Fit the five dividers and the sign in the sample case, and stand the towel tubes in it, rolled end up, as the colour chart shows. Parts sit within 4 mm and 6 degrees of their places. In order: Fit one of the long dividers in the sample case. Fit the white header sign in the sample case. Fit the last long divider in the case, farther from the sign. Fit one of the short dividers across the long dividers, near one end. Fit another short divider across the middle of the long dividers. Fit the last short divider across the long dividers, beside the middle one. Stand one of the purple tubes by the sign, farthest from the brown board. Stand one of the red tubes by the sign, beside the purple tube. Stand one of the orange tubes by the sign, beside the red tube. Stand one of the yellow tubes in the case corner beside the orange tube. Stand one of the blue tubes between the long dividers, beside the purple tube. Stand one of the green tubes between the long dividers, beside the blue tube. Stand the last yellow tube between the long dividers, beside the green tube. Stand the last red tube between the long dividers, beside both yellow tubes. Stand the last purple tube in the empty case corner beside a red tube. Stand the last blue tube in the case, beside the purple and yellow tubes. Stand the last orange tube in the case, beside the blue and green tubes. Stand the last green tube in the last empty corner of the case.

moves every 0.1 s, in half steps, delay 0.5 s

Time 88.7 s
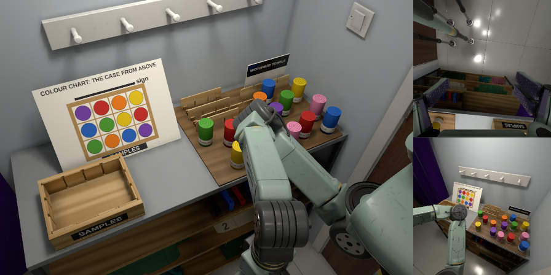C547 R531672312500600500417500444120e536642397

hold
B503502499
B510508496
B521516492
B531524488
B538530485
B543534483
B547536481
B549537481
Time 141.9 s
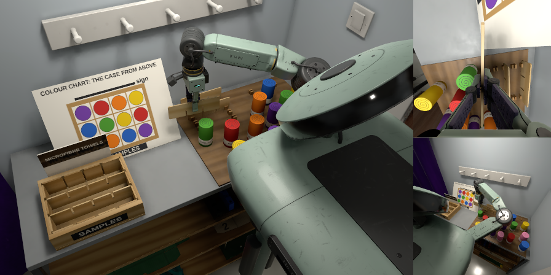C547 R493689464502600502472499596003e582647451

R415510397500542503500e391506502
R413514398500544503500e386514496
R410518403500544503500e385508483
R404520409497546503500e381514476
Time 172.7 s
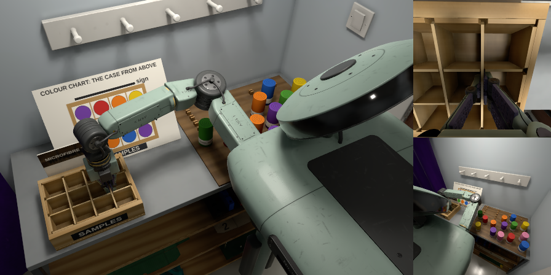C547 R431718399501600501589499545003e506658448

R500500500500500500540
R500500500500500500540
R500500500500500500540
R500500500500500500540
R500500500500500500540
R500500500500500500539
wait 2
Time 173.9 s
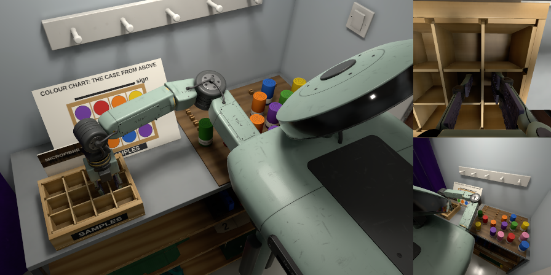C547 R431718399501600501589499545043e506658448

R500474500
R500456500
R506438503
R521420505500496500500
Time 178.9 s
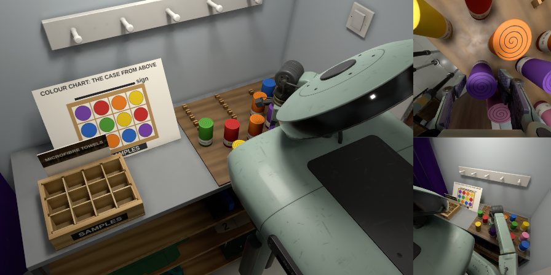C547 R565706450500600500524500597064e636662397

R500492500500500500491
R500480500
R500462500
R500444500
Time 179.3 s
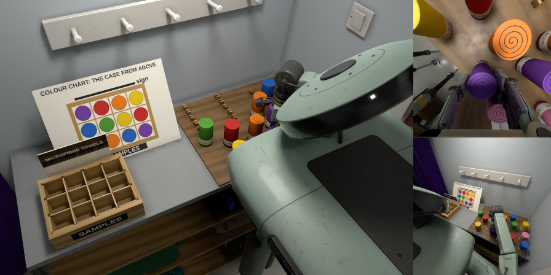C547 R565706450500600500524500597050e636662397

R485430495
R458424487500502500500
R429422478500504500500e462446545
R406420474500508500500e452456576
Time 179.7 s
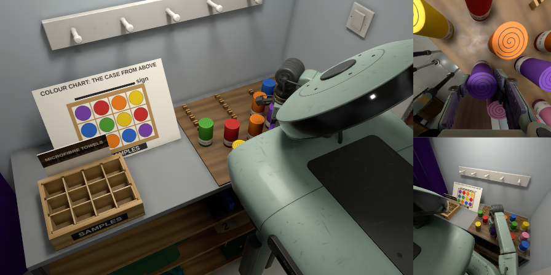C547 R565703450500600500524500597050e636661397

R390430470499508501500e439478609
R381444467499510501500e423492629
R376460464499510501500e408486621
R374472463499510501500e401462590
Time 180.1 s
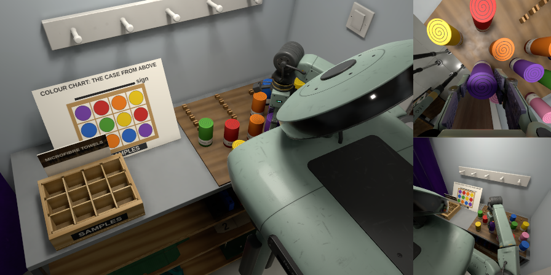C547 R559688449500600500525499597050e632653399

R370482461500512500500e391458577
R373490461500512500500e386466568
R370496461500512503500e378478565
R370500461500512503500e365498568
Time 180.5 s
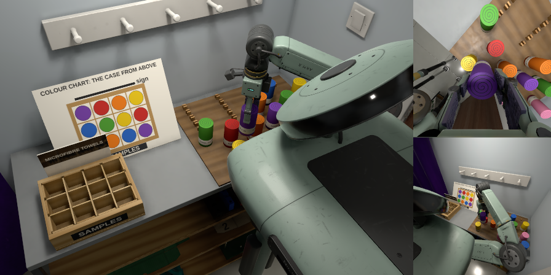C547 R535673442501600500532500595050e619647420

R369504459500512503500e352508563
R372508460500512503500e353512546
R372508460500512503500e351516532
R372510460500512503500e361506510
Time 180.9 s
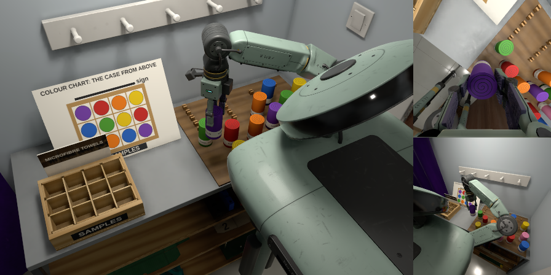C547 R508670433502600500540499592050e595638438

R370510461501512501500e360510497
R368510458501512501500e362508482
R370514461500512503500e378500467
R369512459501512504500e377508460
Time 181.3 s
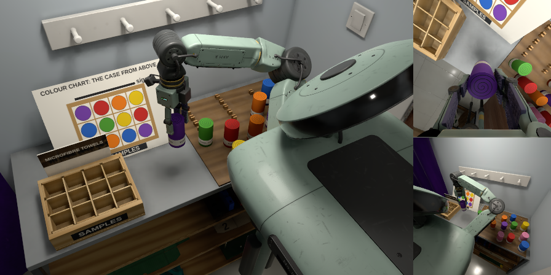C547 R479670424501600500548500588050e564638451

R370510461501512504500e373524455
R370514461503512503500e381524443
R370516461501512501500
R370514461500510503500
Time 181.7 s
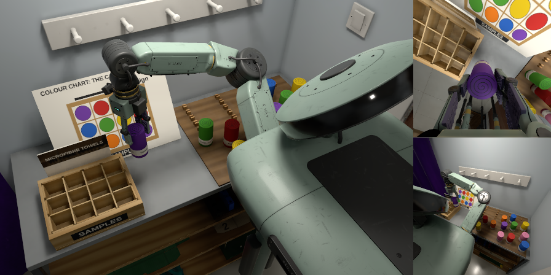C547 R451672415502600499555500583050e533639450

R374512463501508504500
R387512467503508503500
R408510473503508503500
R436508483503506503500
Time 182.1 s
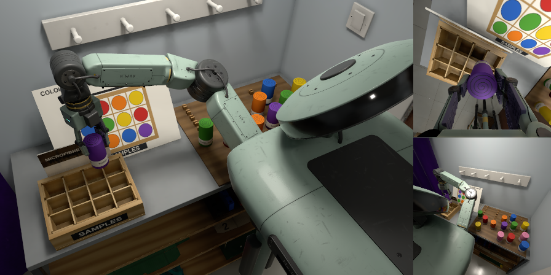C547 R423674406502600500563499578050e505643439

R465506494
R483504499
hold
hold
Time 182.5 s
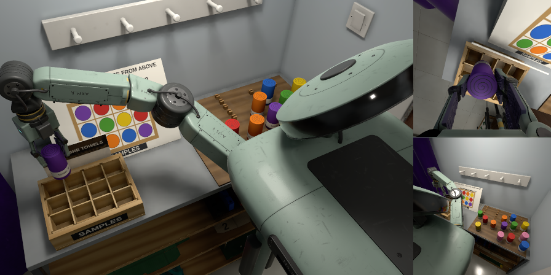C547 R397676398502600499568500574050e482646416

hold
hold
hold
hold
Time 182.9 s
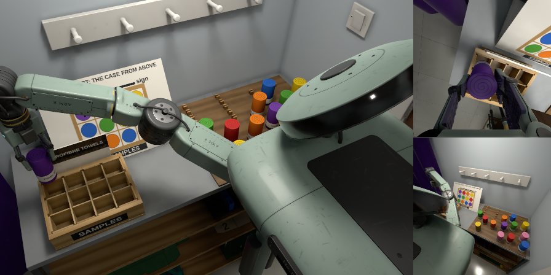C547 R391677396500600500569500572050e475648403

R501514501
R500530503499502499500
R500550503
R500560500499500499500
R500554500
R500542500
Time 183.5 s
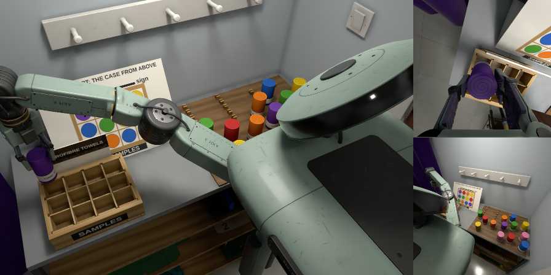C547 R391677396500600500569500572050e475648403

R501542499
R500550500
R500554500
R501552501
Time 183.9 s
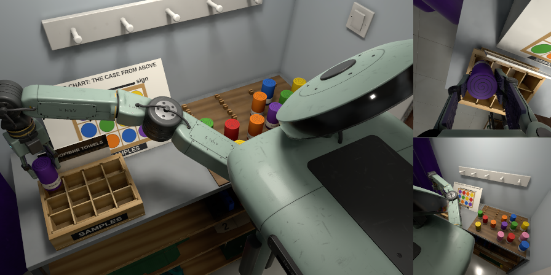C547 R391689396501600499569499572050e475652410

R500534500
R500518500
hold
hold
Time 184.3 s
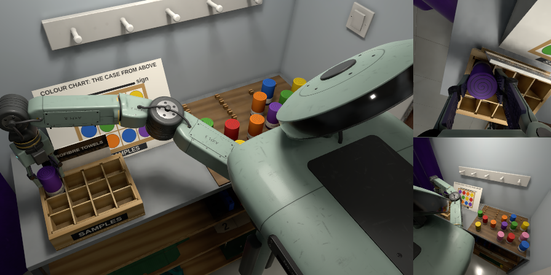C547 R391699396501600499569500572050e476657415

R499502501500500500514
hold
hold
hold
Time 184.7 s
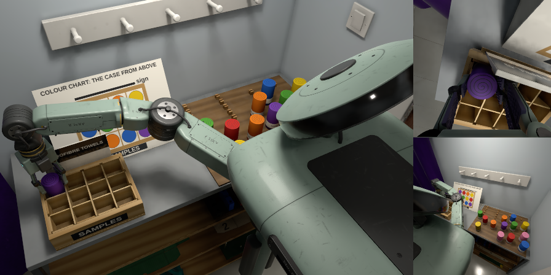C547 R391706396501600499569500572050e476660418

hold
hold
R500498500
R501488499
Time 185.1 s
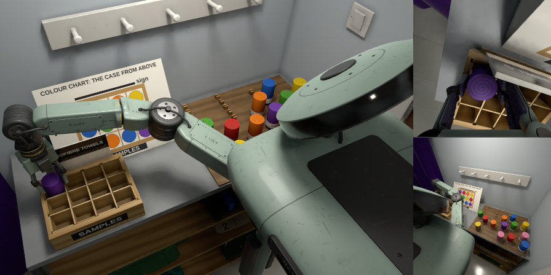C547 R391706396501600499569500572057e477660418

R501476499
R500460500
R501452501
R514454504500504500500
R529460506500508500500
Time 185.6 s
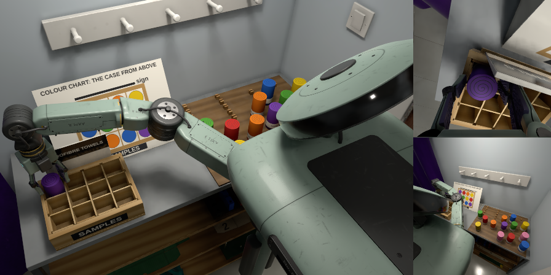C547 R391706396501600499569500572064e476660418

R547468514500514500500
R561474523500516500500
R574482531500518500500
R583486535499520499500
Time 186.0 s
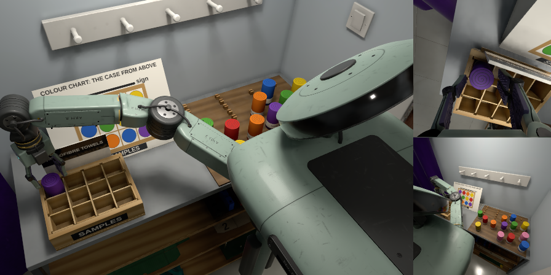C547 R391697396501600499570500572064e476657416

R592490539499522499500
R597494542499522499500
R604496546500524497500
R609498549500524497500e602492559
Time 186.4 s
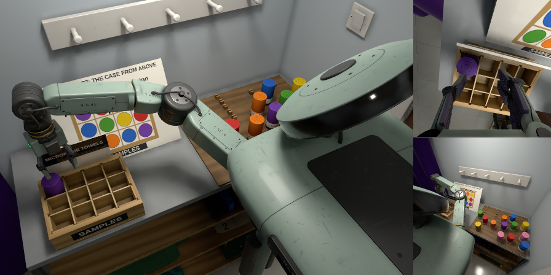C547 R403690400500600499577500564064e484652424

R612500552499526499500
R615502555499526499500
R616504554500526497500
R615504552500526497500
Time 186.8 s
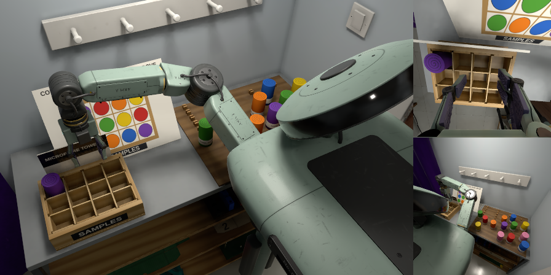C547 R423688409500600500586501551064e502647440

R616506554499526496500e622510522
R616506557497526497500
R615506555499524499500
R616506554500526497500
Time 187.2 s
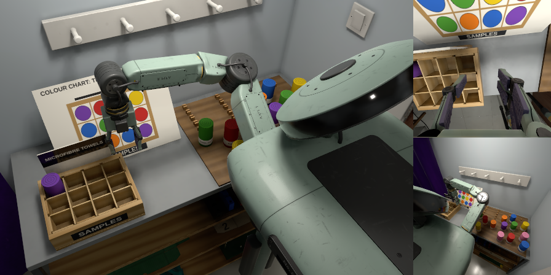C547 R447688420499600500594501533064e527645452

R612506552500524497500e617524486
R609508552499524499500
R608508554499524499500
R601506549500522497500
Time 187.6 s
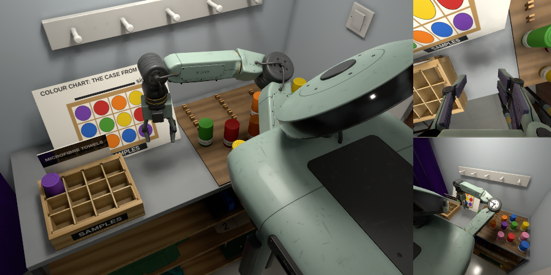C547 R473690432499600500599501514064e554646456

R595506546501522499500
R589506541501520499500e580510452
R580506538499518499500e569494445
R568504533499516499500
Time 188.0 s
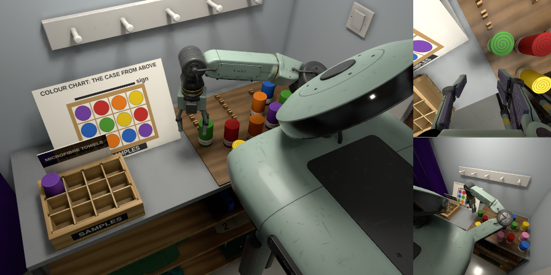C547 R497691443499600500600501495064e582651453

R555504528501514499500
R542504519501510499500
R522500510
hold
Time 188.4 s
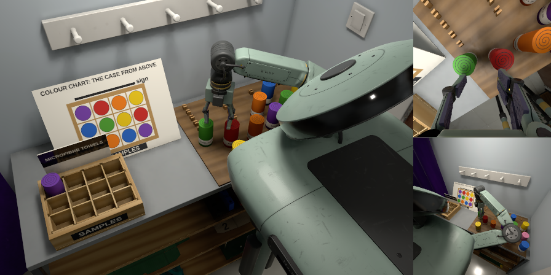C547 R517692453499600500598501480064e602656444

hold
hold
hold
hold
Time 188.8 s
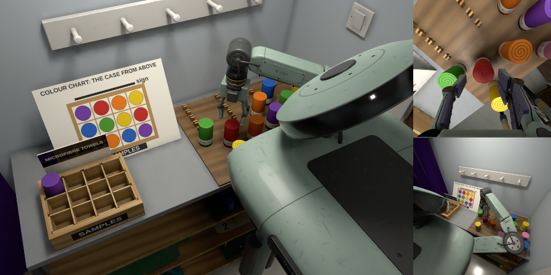C547 R528693458500600500596500471064e612657436

hold
R500512500
R500524500
R501532501
R501534499
R501534499
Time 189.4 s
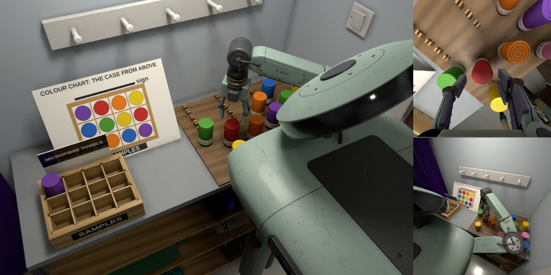C547 R528693458500600500596500471064e612656435

R500534500
R500530500
R500524500
hold
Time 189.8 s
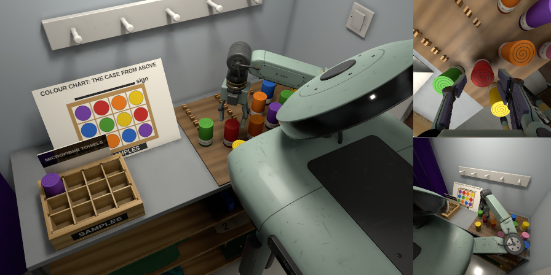C547 R528697458500600500596500471064e613658436

R500504500
hold
hold
R500500500500500500480
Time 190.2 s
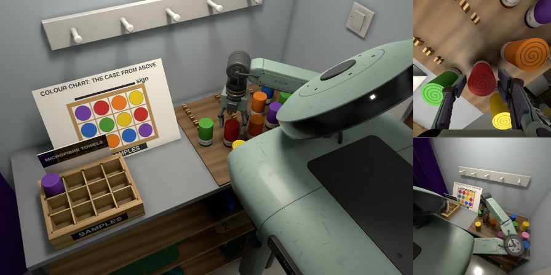C547 R528705458500600500596500471064e614662436

hold
hold
hold
hold
hold
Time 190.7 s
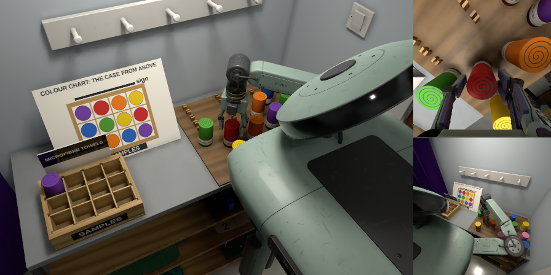C547 R528706458500600500596500471064e614663436

R500492500500500500492
R500480500
R500462500
R500444500
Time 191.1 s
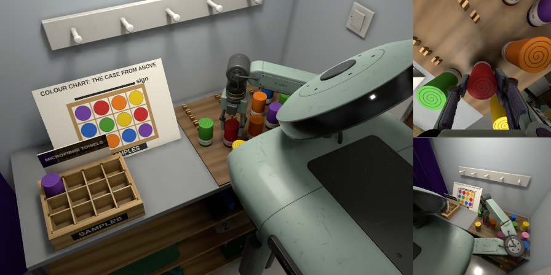C547 R528706458500600500596500471050e614663436

R489438488
R472444463499500499500
R449454441497500497500
R431462430496500498500e444452524
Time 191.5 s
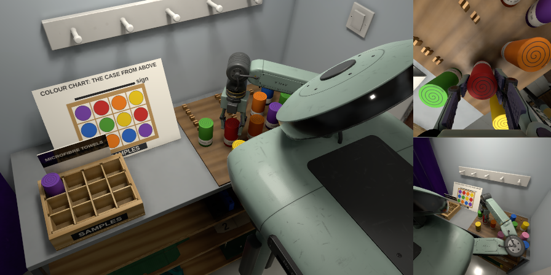C547 R529704458500600500596500471050e614662436

R412468426e423450532
R397474428497500500500e400466550
R387478435e382480558
R380482442e365494560
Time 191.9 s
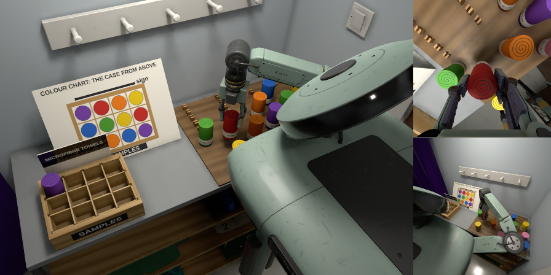C547 R526692454500600500596500471050e611654435

R377486447e356508555
R374490450e357500535
R371492452e350504522
R371492455e358498504
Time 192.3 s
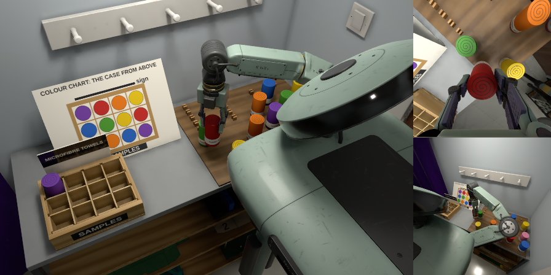C547 R507685439502600499596498471050e594644443

R370494458503500503500e363496489
R372494460e363512483
R369494459501500504500e366512471
R366496462e375502454
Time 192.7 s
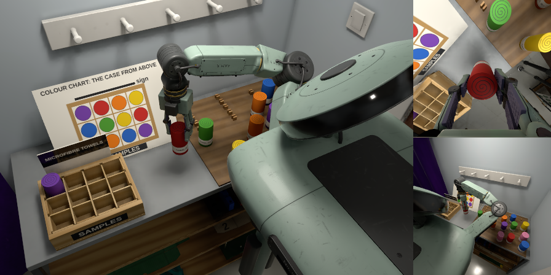C547 R481681427503600498596497471050e563642453

R369496462e383498442
R374498465e390504435
R383498469504500504500e402506430
R397498472
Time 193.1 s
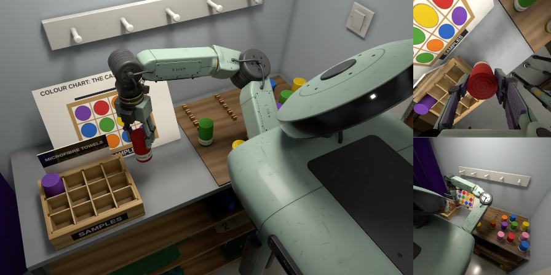C547 R453679417502600499596497471050e532643452

R413498476
R437500487
R462502494
R484502501
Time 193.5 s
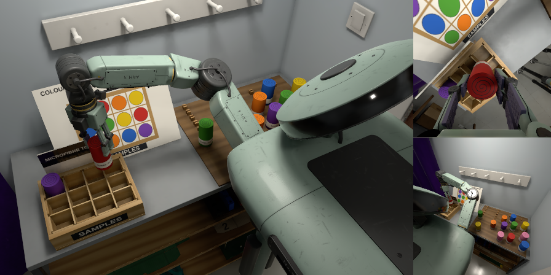C547 R425678409502600498596497471050e505643439

hold
hold
hold
hold
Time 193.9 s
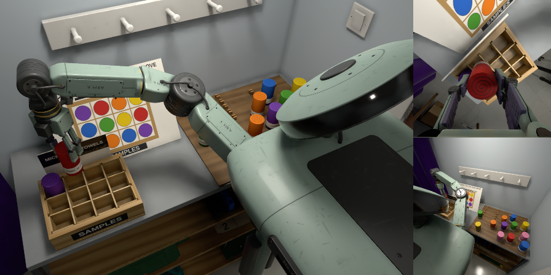C547 R406677403501600500596499471050e488645425

hold
R500500500
hold
hold
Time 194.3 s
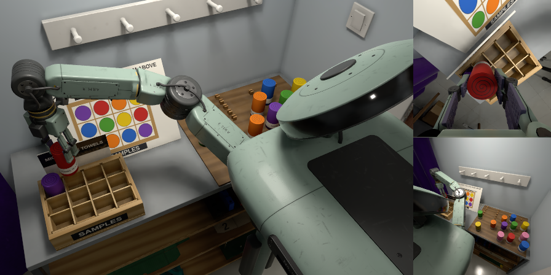C547 R404677403500600500596500471050e487645423

R500514500
R500530497
R500548497
R501560499
R501554501
R499540501
R500542500
R500550500
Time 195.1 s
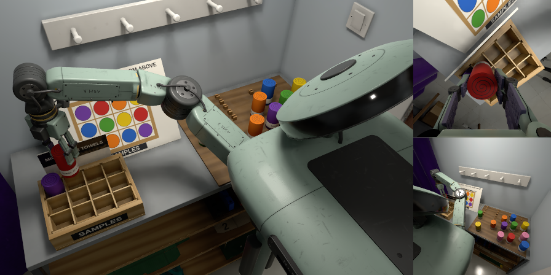C547 R404681403500600500596500471050e487646425

R500554500
R500550500
R500534500
R500520500
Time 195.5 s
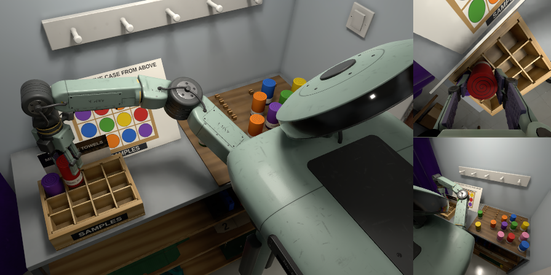C547 R404692403501600500596500471050e488651429

R500508500
hold
hold
R500502500500502500514
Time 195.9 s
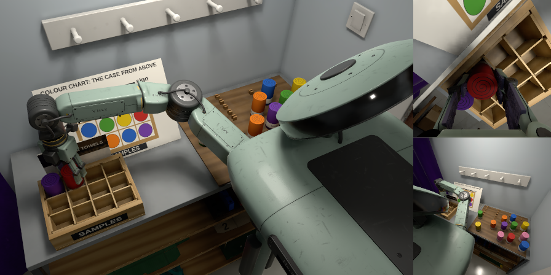C547 R404703403501600500596500471050e488656432

hold
hold
hold
hold
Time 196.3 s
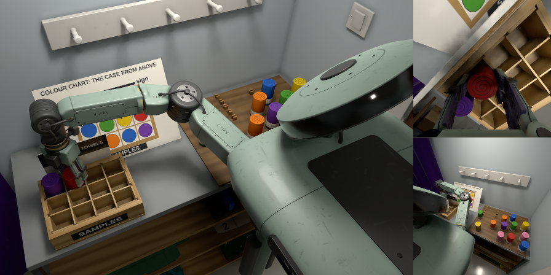C547 R404706403500600500596500471050e489657433

hold
R500494500
R500482500
R500468500
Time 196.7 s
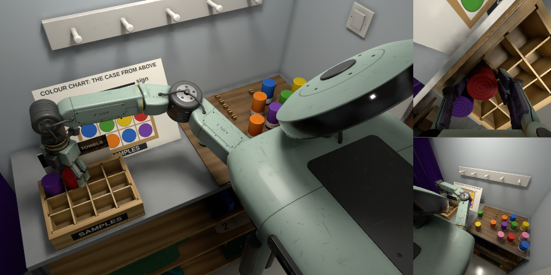C547 R404706403500600500596500470064e489657433

R500456500
R507454502500498500500
R518456502
R534462507500498500500
R549468512
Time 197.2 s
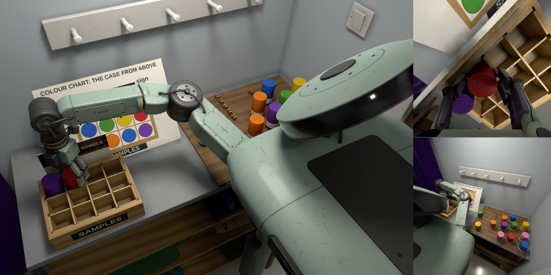C547 R404703403500600500596500470064e489656432

R564476520500498500500
R575482526e566490549
R583486532e573494550
R593490537e582494552
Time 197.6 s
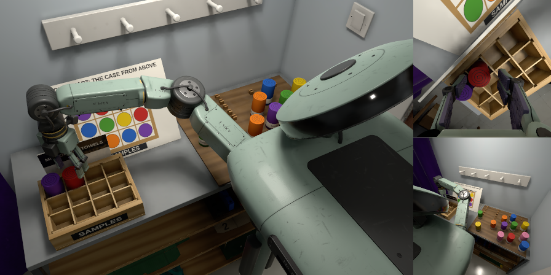C547 R407694403500600500596500471064e490651431

R599494540
R603498542
R605500545
R611500548e610512538
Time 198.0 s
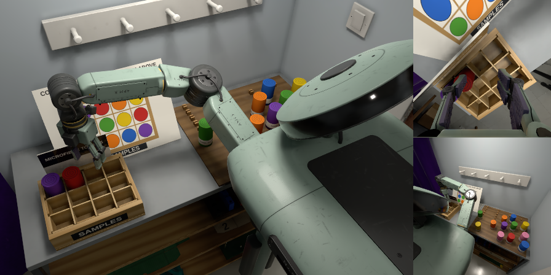C547 R422689408499600500596501473064e502647440

R611502548e610518532
R612504549e613522524
R616504551e618526517
R615506550e619530509
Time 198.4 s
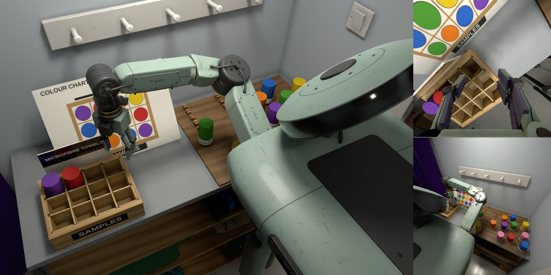C547 R443688417499600501596501473064e522646450

R618506553e622532500
R616506554e630514480
R612506552e629498461
R615508552500502497500e630494447
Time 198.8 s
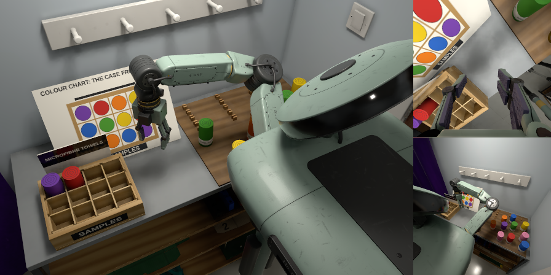C547 R468688427499600501596501473064e547649458

R612508549e619504444
R609508549e611504435
R607506549e599498427
R602506548e584498426
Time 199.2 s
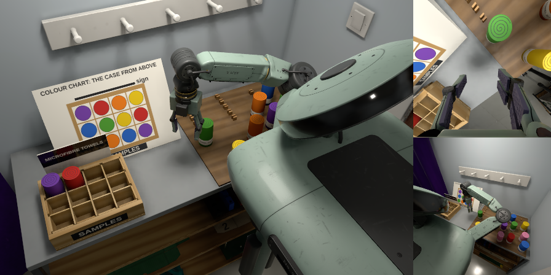C547 R493689439499600500596501473064e574655457

R596506543e570494428
R590506540499502499500e560496432
R583504538e547506447
R571504533e535496449
